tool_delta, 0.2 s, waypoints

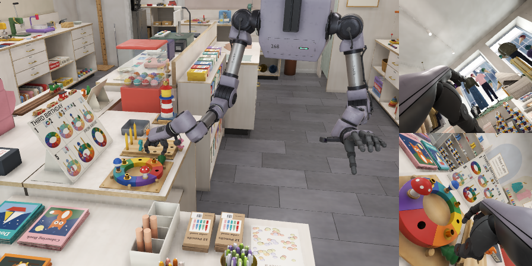R -195 701 1383, -15 92 36, -98 -19 7, 30, tips 15 15 124, 23 77 126, 5 43 74, -11 40 66, -27 38 60. L 476 510 939, -8 45 -89, 3 89 45, 96, tips 15 12 123, 26 -105 124, 5 -106 125, -16 -106 122, -40 -102 103. Base. Camera 779, 0 41 91, 100 1 0

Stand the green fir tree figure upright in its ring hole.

R494480501496485504499t500501500i499500500m500500499r500500500l500500499 L500500500499500499500 B500500500
